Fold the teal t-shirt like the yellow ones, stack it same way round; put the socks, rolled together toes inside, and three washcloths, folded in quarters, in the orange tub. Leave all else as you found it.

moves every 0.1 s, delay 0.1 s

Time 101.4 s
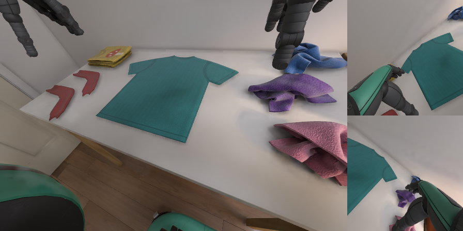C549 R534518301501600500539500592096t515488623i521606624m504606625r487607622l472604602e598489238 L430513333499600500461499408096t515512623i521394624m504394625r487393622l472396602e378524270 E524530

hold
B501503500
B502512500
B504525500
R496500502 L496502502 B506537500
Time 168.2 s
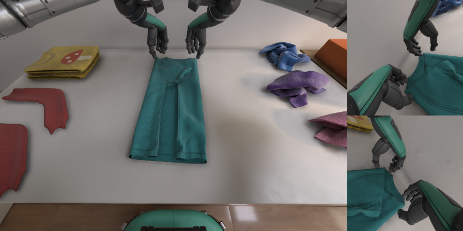C554 R520558372500600500451500587031t515524624i521569625m504570626r487569622l473572609e587517287 L486558375500600500443500418032t515477624i521430626m504430625r488429621l473427609e419517290 E500532

R497510502 L501510501t500499500i500501500
R498508501 L501509500t500497500i500502500
R499506501 L501506500t501491498i500505499m500503499r500506500l500506500
R499503500 L500504500t500500501i500499500m500501500r499500500l500501500
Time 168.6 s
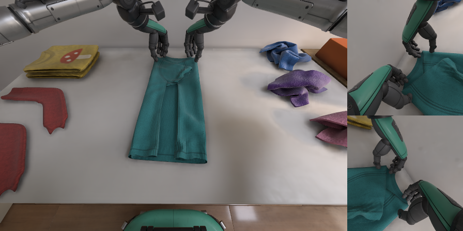C554 R519562373500600499451501587031t515524624i521569625m504570626r487569622l473572609e586517287 L486562375500600500443500418029t515475624i521432625m504430625r488430621l473428609e419519290 E500532

L500501500r500499500l500499500
R500500500 Lt499505501m500499501r500497500
hold
hold
hold
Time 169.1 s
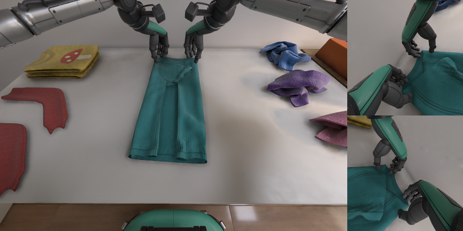C554 R519563373500600500451500587031t515524624i521569625m504570626r487569622l473572609e585518288 L486562375500600500443500418029t515475624i521431625m504431625r488430621l473428609e419519290 E500532

R500501499 L500501500
R500502499 L500502500
R500503500 L500503499
R500503500 L500503499
R500503500 L500503500
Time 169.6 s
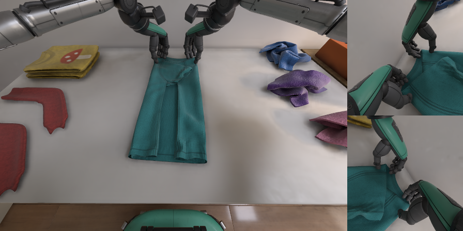C554 R519563373500600500451500587031t515524624i521569625m504570626r487569622l473572609e586518288 L486563375500600500443500418030t515475624i521431625m504431625r488430621l473428609e419520290 E500532

R500503500 L500504500
R500504500
Lt500501501
R501503500t499500501
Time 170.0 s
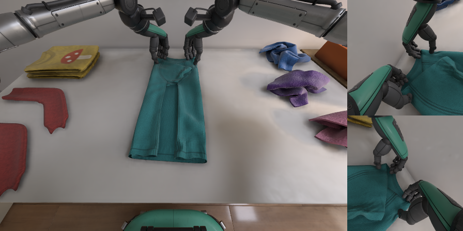C554 R519565373500600500451500587030t515524624i521569625m504570626r487569622l473572609e586519288 L486564375500600500443500418029t515475624i521431625m504431625r488430621l473428609e419520290 E500532

L500504500
Rt499500501
hold
R500504501 Lt501502500
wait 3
Rt500504500i500497500m500497500r500497500l500497500 Lt501499501i500502500m500503500r500502500l500503500
R502504500t500506500i500495500m500494500r500494500l500495500 L499504500t501496500i500505500m500505500r500505500l500505500
R502504499t500507500i500495500 L498504499m500505500l500505500
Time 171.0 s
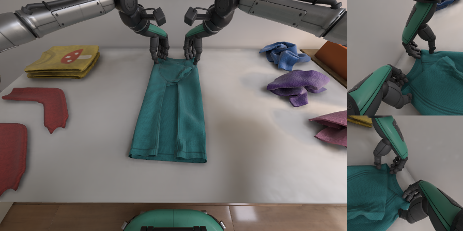C554 R518565373500600500451500587029t515525625i521569625m504569626r487569622l473571609e585519288 L486564375500600500443500418029t514475624i521431625m504431626r488431621l472429609e420520290 E500532

R502504498t500507500i500495500m500494500r500494500l500495500 L498505498t500495500i500505500m500506500r500505500l500505500
R502504498t500507499i500495500m500494500r500494500l500496500 L498504498i500505500m500506500r500505500l500505500
R502504498t500507499i500495500m500494500r500494500l500496500 L498504498t500497500i500505500m500506500r500505500l500505500
R502504499t500507499i500494500m500494500r500494500l500496500 L498504499t500497500i500505500m500506500r500505500l500505500
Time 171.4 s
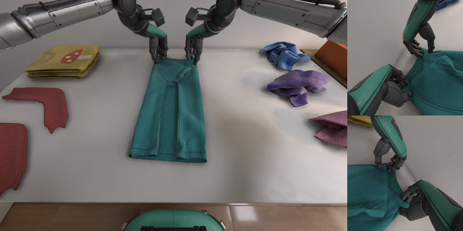C554 R519564372500600500451500587018t515530625i521564626m504563626r487563622l472566609e587519288 L486564374500600500443500418019t515470624i521436625m504437626r488436621l472434609e418520290 E500532

R502504499i500494500m500494500r500494500l500496500 L498504498t500497500i500505500m500506500r500505500l500505500
R502503498t499505500i500494500m500494500r500494500l500496500 L498504498i500506500m500506500r500505500l500505500
R501504499t499501500i500493500m500493499r500494499l500496500 Lt500497500i500506499m500506499r500505500l500505500
Ri500493499m501493499r500494499l500496500 L499505500t500497500i500506499m500507499r500505500l500505500
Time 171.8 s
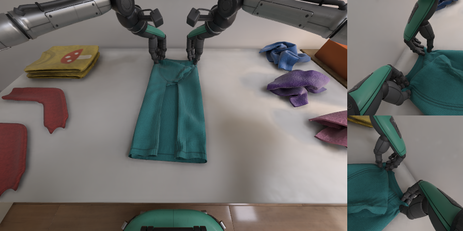C554 R520564371500600500451500587005t516536625i521557626m503556626r487554622l472560609e588519287 L485564373500600500443500418007t515466624i521443626m504444626r488443622l472441609e417520289 E500532

Ri500491498m501492499r500494500l500496500 Lt500496500i500506499m500507499r500505500l500505500
Rt500509498m501496498r500496500l500493500 Li500504500m500506499r500505500l500505500
R501504500t501523492i499487495m500494496l500492500 Lt500495500i500504500m500505499r500505500l501505500
Rt503535484i498481491m501490494 Lt500499500i500505499m500502499r500504500
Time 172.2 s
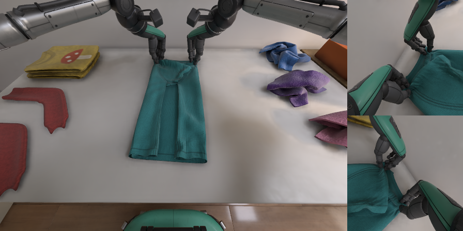C554 R520564371500600500451500587001t516535625i521552626m504551627r487548622l472555609e588519287 L485564373500600501443500418001t515464625i521448626m504450626r488449622l472448609e417520289 E500532

Rt504538481i497479490m501489494 Lt501492498m501504498
L499505500t502478492i499512495m501509496l500501500
Lt504466484i498518491m501512494
Lt505464482i497520490m501513493
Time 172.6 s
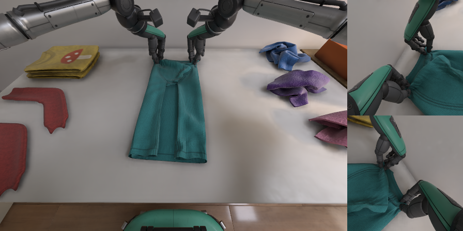C554 R520564371500600500451500587000t516538625i522552626m505552626r487547622l472549609e588519287 L485564373500600500443500418000t515463625i522449626m504450626r487452622l473451609e416520289 E500532

L500504501
hold
hold
hold
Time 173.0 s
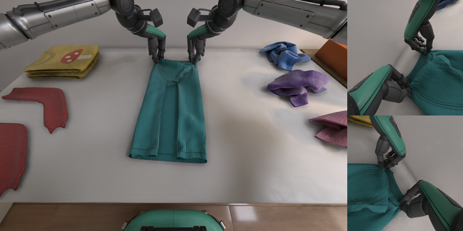C554 R520564371500600500451500587000t517538625i522553626m505553626r487547622l472548609e588519287 L485564373500600500443500418000t516461624i523448626m506451627r488453622l472451609e417520289 E500532

R500499499501500500500 L500500499501500500500
R499494497503500500500 L501495497502500499500
R498489496504500500500 L501489495503500499500
R498486494505500500500 L500485493504500500500
R499485492505500500500 L501485491505500500500
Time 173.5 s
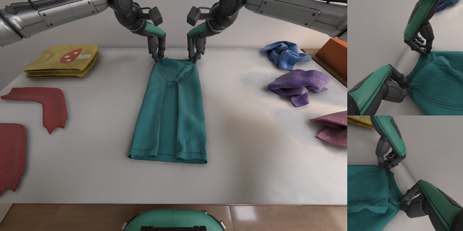C554 R519562370500600503451497587000t517538625i522553626m505552626r487547622l472548609e590518285 L485561372500600503443503418000t516461624i523448626m506451627r488453622l472451609e415519288 E500532

R499487490505500500500 L501487489505500500500
R498489488505500500500 L500489487505500500500
R498490486505500500500 L500490486505500500500
R499490485505500500500 L500490484504500500500e487494491
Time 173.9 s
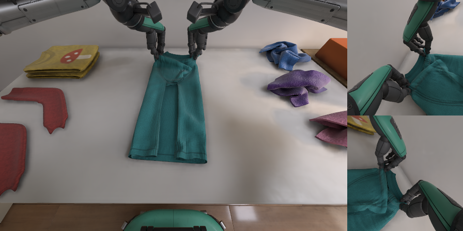C554 R519557367500599510451491587000t517539625i522553626m505552626r487547622l472548609e594516283 L485556368500600510443508418000t516461624i523448626m506451627r488453622l472451609e410517285 E500532

R499491483505500500500 L500491482504500500500e487492490
R499493481504500500500 L499493481504500500500
R499494480504500500500 L499494480504500500500
R498496481504500500500 L499496480504500500500
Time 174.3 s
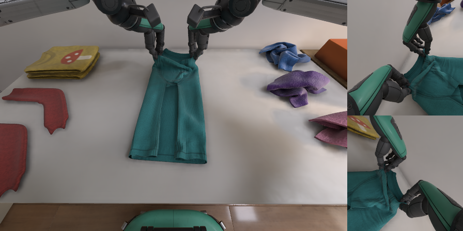C554 R518553359500598519451484586000t517539625i522553626m505552626r487547622l472548609e599515279 L485552361500598518444515419000t516461624i523448626m506450627r488453622l472451609e404515281 E500532

R499497482504500500500e509497492 L500497481504500500500
R500498483503500500500e507496493 L500498483503500500500
R500499485502500500500 L500499485502500500500
R500500492 L499499491
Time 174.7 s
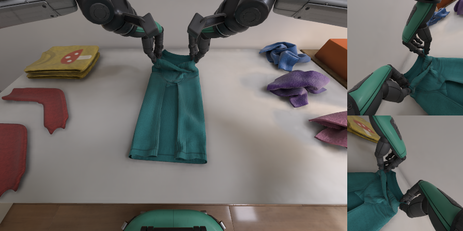C554 R518551352500597524451479585000t517539624i522553626m505552626r487547622l472548609e603514275 L485551354500597524444520420000t516461624i523448626m506450627r488453622l472451609e399515277 E500532

hold
L500500500
hold
R500500499
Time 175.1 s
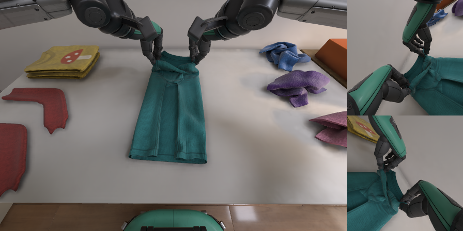C554 R518551349500597525451478584000t517539624i522553626m505552626r487547622l472548609e604514275 L485550351500597525444521420000t516461624i523448626m506450627r488453622l472451609e398515276 E500532

hold
hold
L499501501
hold
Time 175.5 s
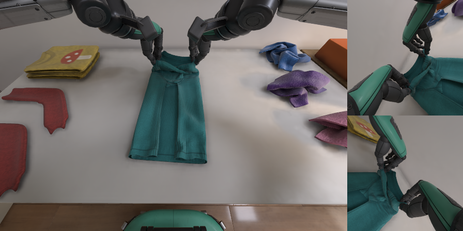C554 R518551349500597525451478584000t517539624i522553626m505552626r487547622l472548609e604514275 L485550351500597525444521420000t516461624i523448626m506450627r488453622l472451609e398515276 E500532

L500500500
hold
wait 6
B497500500
B487501500
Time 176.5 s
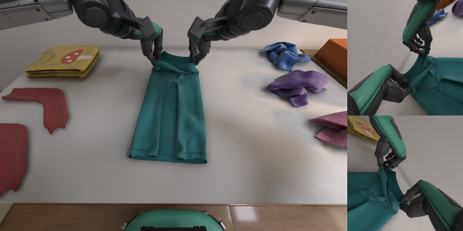C554 R518551349500597525451478584000t517539624i522553626m505552626r487547622l472548609e604514275 L485551351500597525444521420000t516461624i523448626m506450627r488453622l472451609e398515276 E500532

B473501500
B459502500
B449502500
R500497497501500500500 L500497496501500500500 B442502500
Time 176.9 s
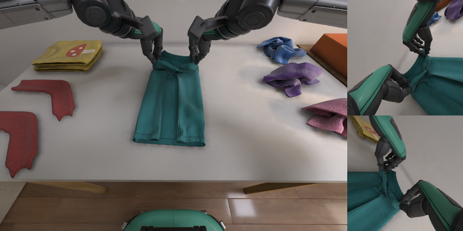C554 R518551349500597525451478584000t517539624i522553626m505552626r487547622l472548609e604513274 L485551351500597524444520420000t516461624i523448626m506450627r488453622l472451609e398515275 E500532

B439502500
L500500500 B440503500
B446503500
B454502500
